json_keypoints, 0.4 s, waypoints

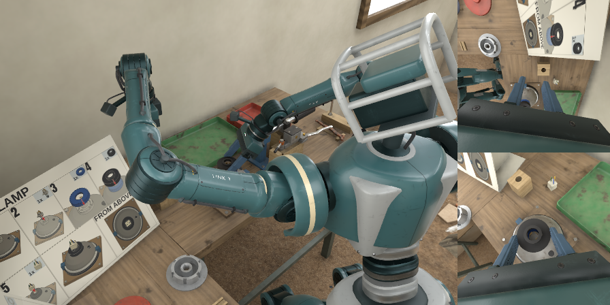R 389 244 117, 12 59 -80, 98 -18 1, 64. L 342 487 283, 1 0 -100, 98 18 1, 34. Base. Camera -504 552 874, 75 -26 -61, -32 -95 0
{"right": {"points": [375.1, 172.5, 212.9, 347.9, 251.4, 117.0, 430.4, 235.9, 117.6]}, "left": {"points": [340.9, 487.1, 403.5, 368.2, 492.2, 283.6, 314.8, 482.6, 283.3]}, "base": [0.0, 0.0, 0.000]}

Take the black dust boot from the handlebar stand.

{"right": {"points": [374.7, 172.6, 193.5, 352.9, 250.4, 97.6, 424.4, 236.9, 98.1]}, "base": [0.1, -0.1, 0.000]}
